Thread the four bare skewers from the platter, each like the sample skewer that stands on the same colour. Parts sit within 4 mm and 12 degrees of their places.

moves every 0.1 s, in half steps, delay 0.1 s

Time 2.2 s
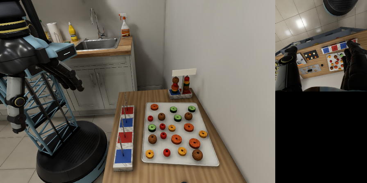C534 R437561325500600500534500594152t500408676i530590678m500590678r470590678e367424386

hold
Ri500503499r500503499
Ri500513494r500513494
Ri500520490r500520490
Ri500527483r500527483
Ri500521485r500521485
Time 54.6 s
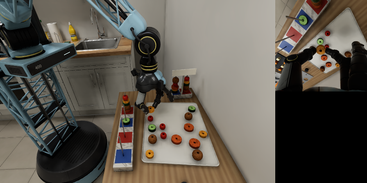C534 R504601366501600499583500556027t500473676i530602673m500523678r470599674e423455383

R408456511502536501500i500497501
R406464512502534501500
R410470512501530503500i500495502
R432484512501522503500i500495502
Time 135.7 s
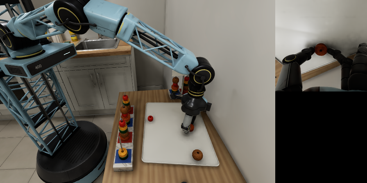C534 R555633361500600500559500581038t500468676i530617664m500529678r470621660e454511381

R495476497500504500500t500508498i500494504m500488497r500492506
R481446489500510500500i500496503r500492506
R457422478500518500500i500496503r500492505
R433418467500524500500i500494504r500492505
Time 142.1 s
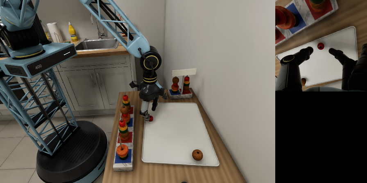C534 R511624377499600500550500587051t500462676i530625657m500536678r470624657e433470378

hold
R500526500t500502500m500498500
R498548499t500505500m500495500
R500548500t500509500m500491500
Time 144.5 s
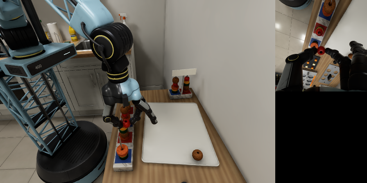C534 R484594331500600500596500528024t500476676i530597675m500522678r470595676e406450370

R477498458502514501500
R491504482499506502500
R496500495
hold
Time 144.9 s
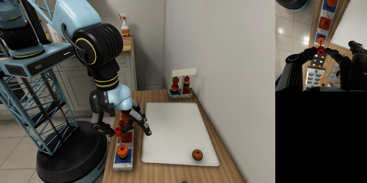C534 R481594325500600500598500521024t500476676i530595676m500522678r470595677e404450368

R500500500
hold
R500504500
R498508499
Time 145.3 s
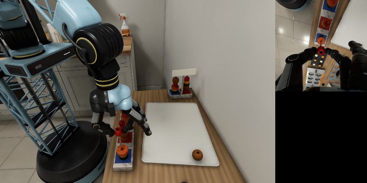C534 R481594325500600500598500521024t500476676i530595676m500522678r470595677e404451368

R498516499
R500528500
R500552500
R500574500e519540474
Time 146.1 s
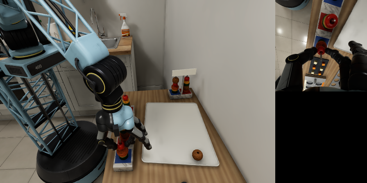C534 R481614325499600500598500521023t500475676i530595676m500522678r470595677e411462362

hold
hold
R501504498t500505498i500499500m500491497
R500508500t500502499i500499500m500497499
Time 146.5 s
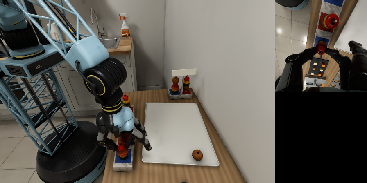C534 R481615325500600500598500521024t500475676i530595676m500522678r470595677e411462362

R500506500t500499500i500501500m500501500
Ri500501500
Rt500499500m500501500
R500496500t500499500
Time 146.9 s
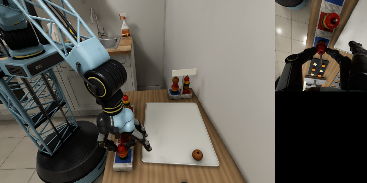C534 R481615325500600500598500521027t500474676i530596676m500524678r470595677e411462362

R500482500t500497500m500503500
R500464500t500493500i500509495m500506500r500510495
R499434502t500490500i500517491m500509500r500517491
R504410501500502500500t500489500i500517490m500511500r500519489
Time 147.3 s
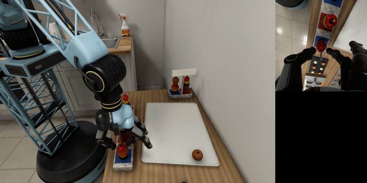C534 R481608325500600500598500521038t500468676i530604672m500530678r470604672e408458364

R526406501502514501500t500491500i500516489m500509500r500516489
R550424500504524501500t500494500i500512491r500511491
R579466500506530502500i500510492r500509492
R598504498506534502500r500506495
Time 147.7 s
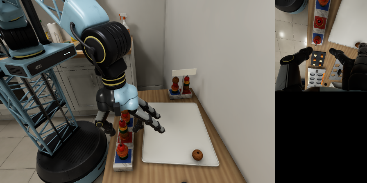C534 R490592325500600502600500507055t500460676i530622659m500538678r470620660e409454369

R607534499504538501500i500502498r500504497
R604544499503538499500i500503497
R595548501503538499500
R594550500504536498500
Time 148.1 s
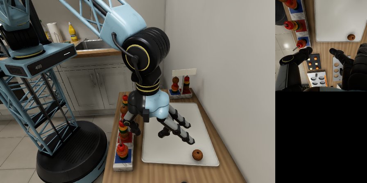C534 R514601324500600506597501476056t500459676i530622659m500539678r470624657e426470368

R594556500504536498500
R594556500503538495500
R594558500503538495500
R594558500502536497500
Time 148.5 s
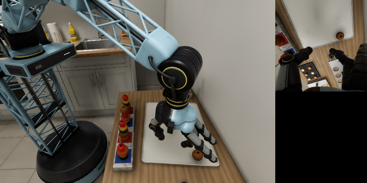C534 R532611324504600509588501453056t500459676i530622659m500539678r470624657e439491369

R589558499502532497500
R585554499501530496500
R568540499501522496500r500500499
R546528499501514496500
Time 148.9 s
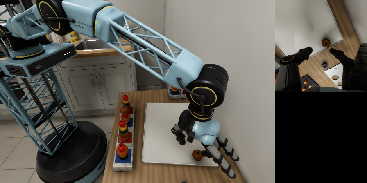C534 R550622324507599510576501435056t500459676i530622659m500539678r470623658e449516372

R524514499499508497500r500501499
hold
hold
hold
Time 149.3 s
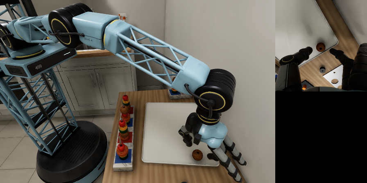C534 R552623324508599510574501433056t500459676i530622659m500539678r470625657e451521372

R498526499t500501500i500503497m500498500
R498548499t500505500m500494500
R499550502t500508500m500491500
R500528500t500511500i500503497m500489500
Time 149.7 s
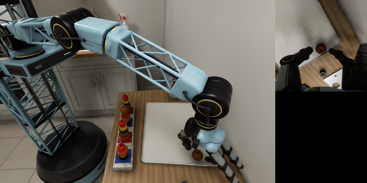C534 R552631324507599510574501433047t500463676i530622660m500534678r470625657e451526372

R500510500t500512500m500489500
Rt500510500m500494500
R500500500t500501500m500498499
R500498500t500502499i500503498m500493498r500498502
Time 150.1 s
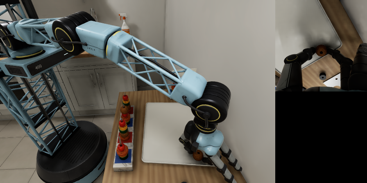C534 R552632324508599509574501433034t500471677i530621660m500528679r470625657e451527372

R498486499500498500500t500504498i500499501m500487496r500493506
R493468500500494500500t500507497i500494505m500486495r500493506
R478440500498488499500t500508497i500492506m500488496r500492506
R457424500500482500500t500509497i500491507m500488496r500492506
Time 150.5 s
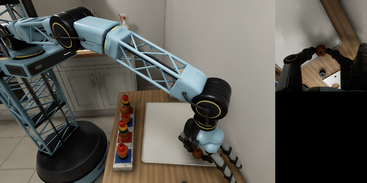C534 R550626324508599509577500437032t500470676i530617664m500525678r470618663e450518372

R438418500500478500500i500492505r500492506
R426426499502474501500t500509498i500492505r500492505e444384475
R418432501502472501500i500493505r500492505e440392475
R412438499502472501500i500492505r500492505e439398483
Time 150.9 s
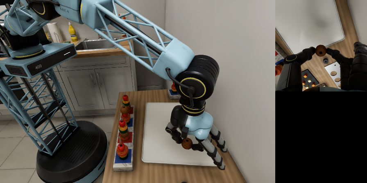C534 R533609324506599510589499454032t500470676i530607671m500525678r470606670e439493367

R408444501502472501500i500495503r500492505e438406488
R405448502502470501500i500500499r500493504
R400454499502470504500i500499500
R398460497501472503500i500497501
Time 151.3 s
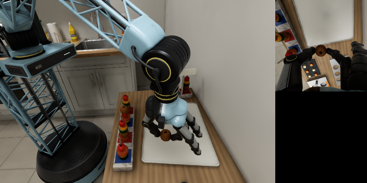C534 R515599324504599511596499471032t500470676i530603673m500525678r470599675e425473365

R396466501502472501500i500494503r500498501
R395472500502472501500
R396480498502474504500i500495502
R402490500502478504500
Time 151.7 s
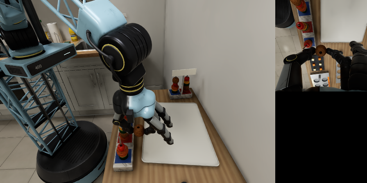C534 R493593324502599512600499491032t500470676i530597675m500525678r470598675e410459365

R425496501502484501500
R450500500502488501500
R476502501
R493502500
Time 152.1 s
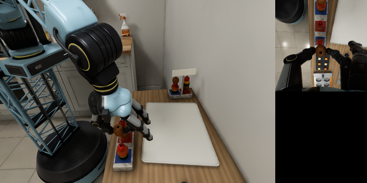C534 R481593325500599512600499500032t500470676i530595676m500525678r470598675e403454364

hold
hold
R500504500
R500508500
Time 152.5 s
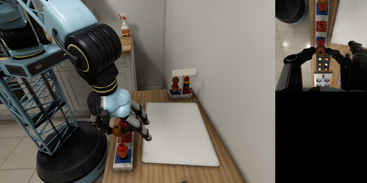C534 R481593325500599513600500500032t500470676i530595676m500525678r470598675e403454364

R498516499
R500526500
R500540500
R500548500
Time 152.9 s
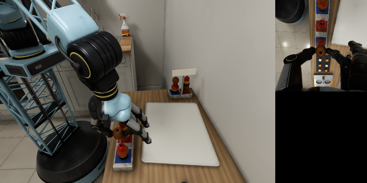C534 R481599324500599513600500500031t500470676i530595676m500525678r470598675e405457362

R500548500
R500540500
R499524502
R500508500
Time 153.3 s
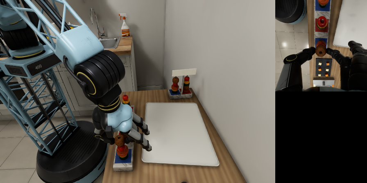C534 R481607324500599513600500500031t500470676i530595676m500525678r470598675e407461360

hold
hold
R500504500t500507498m500491498r500499500
R499506502t500502499m500497499
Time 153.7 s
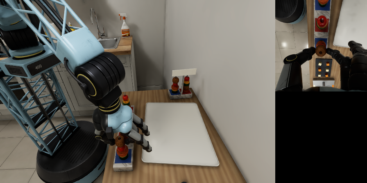C534 R481608324500599513600500500032t500470676i530595676m500525678r470597676e408461360

Rt500499500m500500499r500501500
R500502500m500500499r500501500
R500500500t500499500m500501500
R500496500t500499500
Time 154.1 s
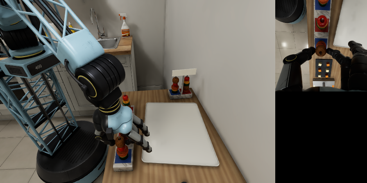C534 R481608324500599513600500500035t500469676i530595676m500527678r470598676e408462360

R500482500t500497500m500503500
R500462500t500493500i500510495m500507500r500509495
R500432500t500491500i500519489m500510500r500515491
R498408503t500489500i500520488m500511500r500519487e468454522
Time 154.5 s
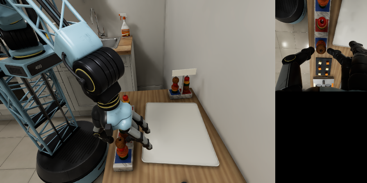C534 R481600324500599512600500500047t500463676i530604672m500534678r470605671e405457362

R485398512t500489500i500518488m500511500r500517488
R471400522t500488500i500511492m500512500r500512491
R455414535t500490500i500507494m500510500r500507494
R444432544i500504496
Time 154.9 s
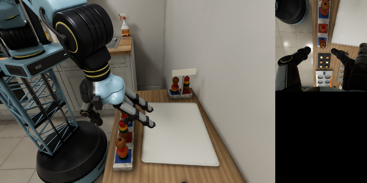C534 R475580329501599512600499500073t500451676i530622660m500547678r470623658e395444370

R449460541r500502498
R464482529r500503497
R483496515
Rr500505496
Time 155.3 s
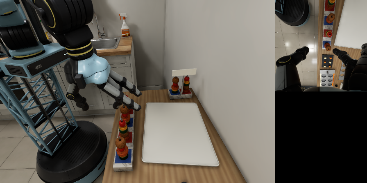C534 R467574336500599512600500500079t500448676i530624657m500550678r470621661e389436377

R498500499r500503497
Rr500503497
hold
hold
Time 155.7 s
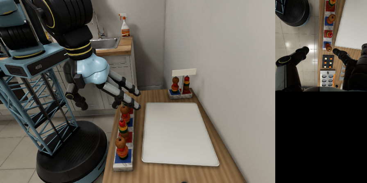C534 R467574335500599512600500500079t500448676i530624657m500550678r470624657e389437376

hold
hold
hold
hold
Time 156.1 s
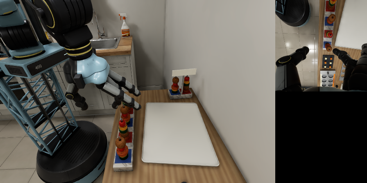C534 R467574335500599512600500500079t500448676i530624657m500550678r470624657e389437376

hold
hold
hold
hold
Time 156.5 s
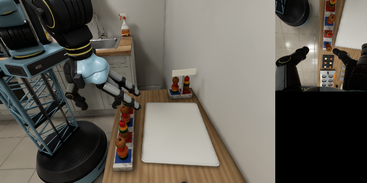C534 R467574335500599512600500500079t500448676i530624657m500550678r470624657e389437376

done
